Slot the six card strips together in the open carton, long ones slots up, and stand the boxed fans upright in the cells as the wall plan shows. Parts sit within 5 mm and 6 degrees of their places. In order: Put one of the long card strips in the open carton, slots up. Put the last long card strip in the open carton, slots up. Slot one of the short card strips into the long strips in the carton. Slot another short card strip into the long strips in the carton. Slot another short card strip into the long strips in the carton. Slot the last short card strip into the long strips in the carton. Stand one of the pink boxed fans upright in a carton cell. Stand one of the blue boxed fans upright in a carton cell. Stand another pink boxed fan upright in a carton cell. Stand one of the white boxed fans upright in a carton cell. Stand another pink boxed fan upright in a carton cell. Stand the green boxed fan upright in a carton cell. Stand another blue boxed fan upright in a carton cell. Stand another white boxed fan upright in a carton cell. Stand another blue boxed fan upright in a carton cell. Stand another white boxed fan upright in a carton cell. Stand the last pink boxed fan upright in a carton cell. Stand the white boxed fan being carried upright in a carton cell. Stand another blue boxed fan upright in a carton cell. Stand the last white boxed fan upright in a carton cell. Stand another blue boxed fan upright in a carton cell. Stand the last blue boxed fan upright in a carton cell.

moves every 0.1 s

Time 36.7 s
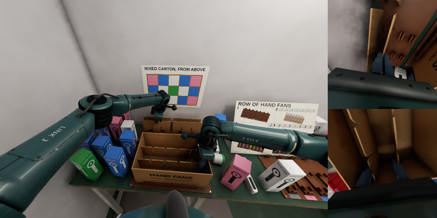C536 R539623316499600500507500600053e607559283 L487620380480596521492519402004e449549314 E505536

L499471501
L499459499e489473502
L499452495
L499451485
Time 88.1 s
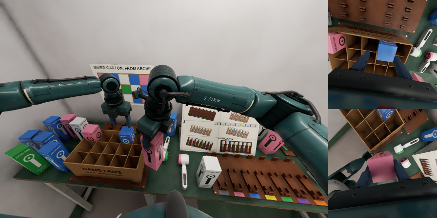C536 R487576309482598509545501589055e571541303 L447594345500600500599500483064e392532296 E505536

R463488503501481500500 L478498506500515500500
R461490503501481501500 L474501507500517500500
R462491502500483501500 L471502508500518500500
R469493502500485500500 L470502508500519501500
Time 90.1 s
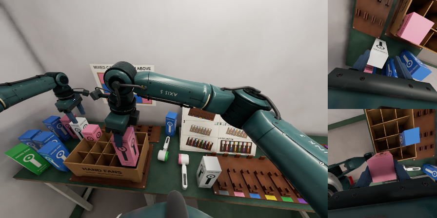C536 R463576310479598501509501600055e548540304 L383598363501600499503499400064e383538288 E505536

L478501506501513500500
L485501504501510501500
L491500503500506501500
L496500502
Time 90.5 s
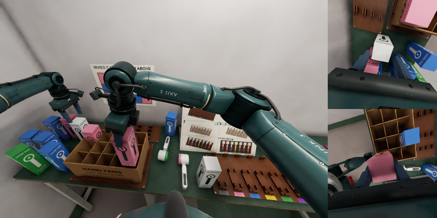C536 R463576310479598501509501600055e548540304 L377598364501600499490500400064e385539290 E505536

hold
hold
R500503500 L500505500
R501506500501499500500 L499512500
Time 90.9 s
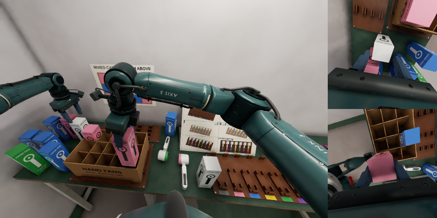C536 R463577310479598501509500600055e548540304 L377600364500600500490500400064e385539290 E505536

R501510500 L499521500
R501513499 L500526500500500499496
R501516499 L500522500
R501518499 L500515500501500500496
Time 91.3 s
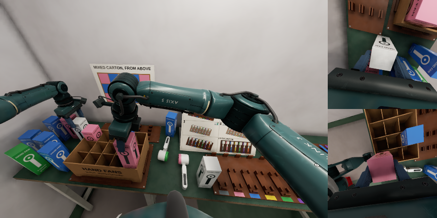C536 R464583310479598502508500600055e549543304 L377609365501600499490500400057e386543291 E505536

R501522499 L500507500
R500527500 L500502500500500500496
R500533501
R500536501
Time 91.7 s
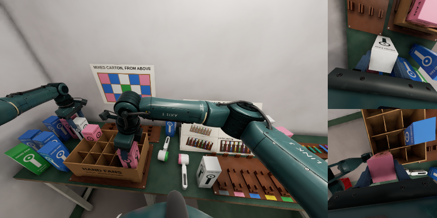C536 R464596310479598502508500600055e550549304 L377610365501600500490500401056e386544291 E505536

R500533500
R500528500
R500520500
R500513500
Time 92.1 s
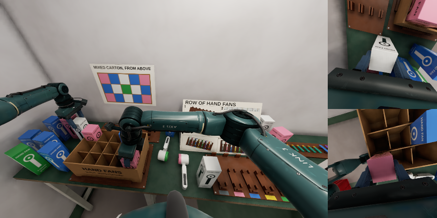C536 R464607310479598502508500600055e551555303 L377610365501600500490500401055e386544291 E505536

R500507500
R500503500
hold
hold
R500501500500500500510 L500494500
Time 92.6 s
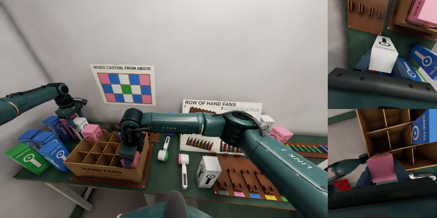C536 R464608310479598502508500600055e551556303 L377610365501600500490500400055e386544291 E505536

R500501500500500500509 L500487500e498490499
L500475500
R500499499 L500463500
R500494499 L500453500
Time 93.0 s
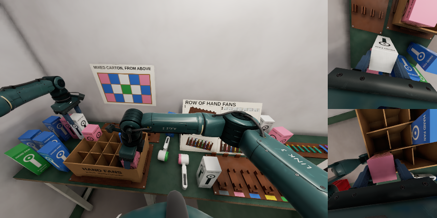C536 R464609310479598502508500600064e551556303 L377600364501600500490500400055e385539290 E505536

R500488500 L501448500
R500478501 L504446499
R502471501 L508447497
R511472501500502500500 L517451494e501477497
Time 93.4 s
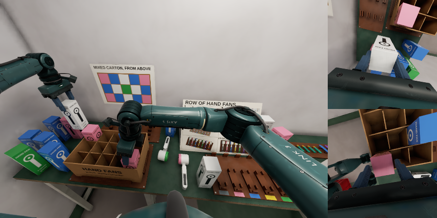C536 R464600310479598502508500600064e551552304 L379577364501600500490500401055e386531290 E505536

R522478504500504500500 L526456491
R535488507501507501500 L537465488
R545497509501510501500 L545477485
R550502510501510501500 L549490484
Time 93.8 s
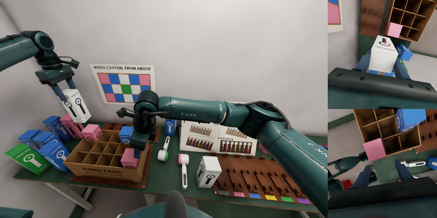C536 R478594313478597505518499598064e565549304 L394562358500600500490500401055e384525286 E505536

R551502510501510501500 L551499483
R551502509501511501500 L552504482e499499499
R552502509501511501500 L551507483e501497500
R552502510501510501500 L551508483
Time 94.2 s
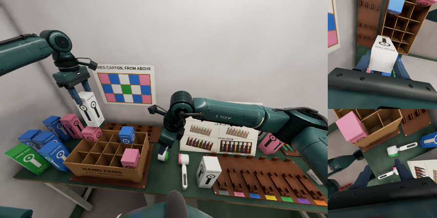C536 R501595317477597511534498594064e587551298 L416562351500600500490500401055e384524285 E505536

R552501510501510501500 L549509484
R552501510501510501500 L542513486
R552502510501510501500 L532517489
R552502510501511501500 L520520494
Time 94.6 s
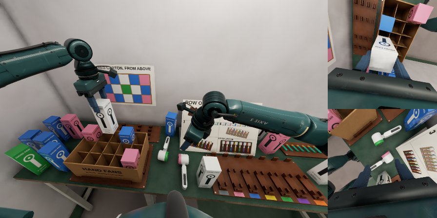C536 R524596321477596516548497588064e606551286 L434568344500600500490500401055e386525288 E505536

R551501510501510501500 L509520497
R552501510501510501500 L502515499
R552502510501511501500 L500509500
R552502510501511501500 L500504500
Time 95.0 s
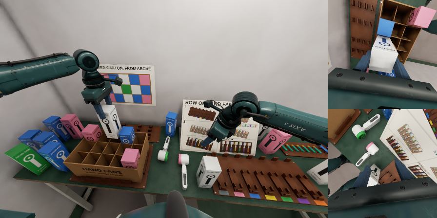C536 R547596326478595521562497579064e620551271 L436575344500600500490500401055e386528289 E505536

R552501510501510501500
R552501510501510501500
R552501510501511501500
R552502510502511501500
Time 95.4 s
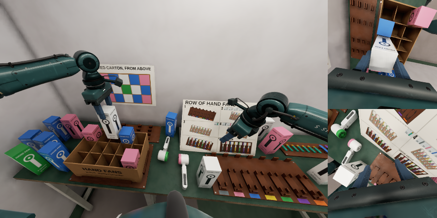C536 R570597330480595526574497568064e628550257 L436575344500600500490500401055e386528289 E505536

R552502510502510501500
R552501510501510501500
R552501510501510501500
R553501510501511501500 L500500500
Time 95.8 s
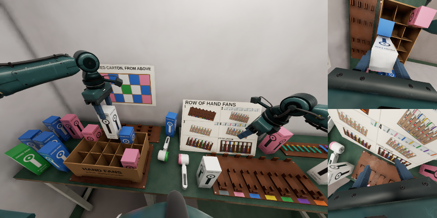C536 R593597335483594531583497555064e631548248 L436575344500600500490500401055e386528289 E505536

R553501509501511501500e503494491
R553501510502510501500
R552501510502510501500
R552502509501511501500
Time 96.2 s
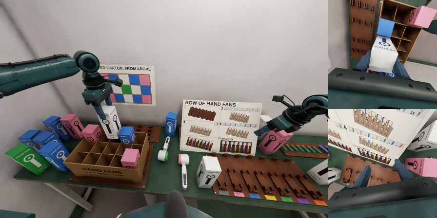C536 R617598339486593535591498541064e632547245 L436575344500600500490500401055e386528289 E505536

R552502510501511501500
R551501510501510501500
R550501509502510500500
R544501508502509500500
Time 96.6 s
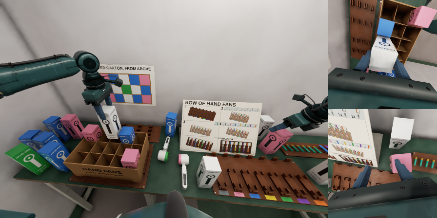C536 R640599343490592539597499526064e631548248 L436575344500600500490500401055e386528289 E505536

R535501507501507500500
R526500506500505500500
R518500504500504500500
R509500501
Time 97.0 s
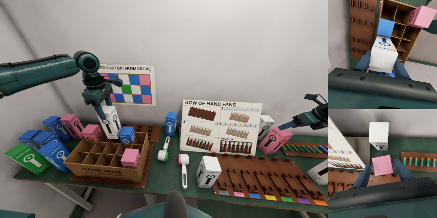C536 R652599346493591540598500518064e629549254 L436575344500600500490500401055e386528289 E505536

hold
R500500500
hold
L500500500
R497505501501501500500 L500502500
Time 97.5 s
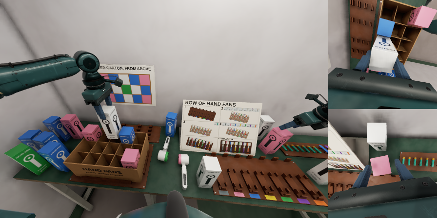C536 R653599346493591540598500517064e629549254 L436575344500600500490500401055e386528289 E505536

R495511501 L500506500
R496520501500501501500 L500510501e500500500
R497526501500501501496 L500513501
R498523501500500500500 L501515501
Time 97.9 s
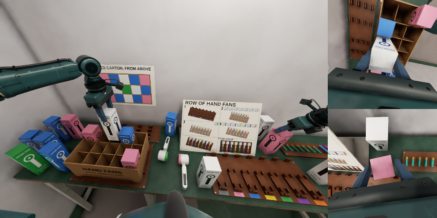C536 R651607347493591541599500516061e629552254 L436580344500600500490500401055e386528289 E505536

R500515500500500500496 L500518501
R500507500 L500523501
R500502500500500500496 L500527500
L500532499
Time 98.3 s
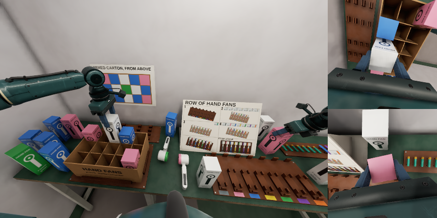C536 R651611347493591541599500516056e628553254 L436590344500600500490500401055e385532290 E505536

R500500500 L500536499
L500534500e501508502
R500500500500500500496 L500528500
L500519500
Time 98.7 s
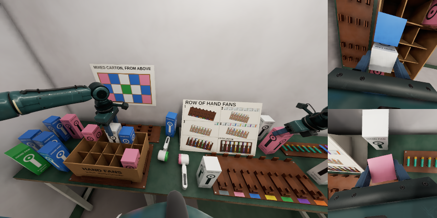C536 R651611347493591541599500516055e628553254 L436604344500600500490500401055e386536291 E505536

L500513499
L500507500
hold
L500501500
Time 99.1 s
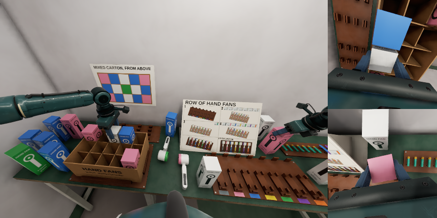C536 R651611347493591541599500516055e628553254 L436608344500600500490500401055e386538291 E505536

hold
L500500500
hold
R500499500 L500500500500500500510
R500495500 L500500500500500500509
R500487500
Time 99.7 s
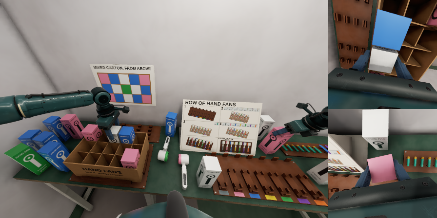C536 R651610346493591541599500516055e628553254 L436608344500600500490500401065e386538291 E505536

R500475500
R500464500
R500455500 L500495500
R499449500e501483500 L500488500
